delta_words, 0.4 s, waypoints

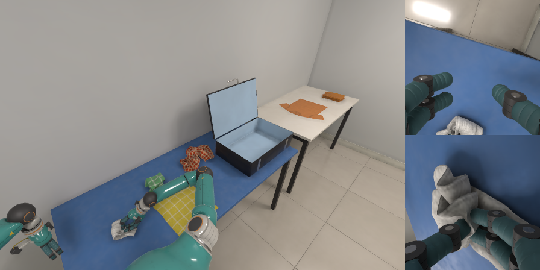R -425 984 581, -65 73 -21, 69 68 24, 0, tips 0 -9 146, 12 5 147, -12 4 147. L -611 808 390, 0 100 1, -81 0 58, 40, tips 0 29 146, 12 -28 146, -12 -28 146. Base. Camera 1011, -1 56 83, 100 1 0

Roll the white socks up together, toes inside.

R right 5 up 1 away 2 tipaway 4 tipright 12 open 34t500482499i500521499m500523499 L right 0 open 1t500500500i500500500m500500500 B500500500
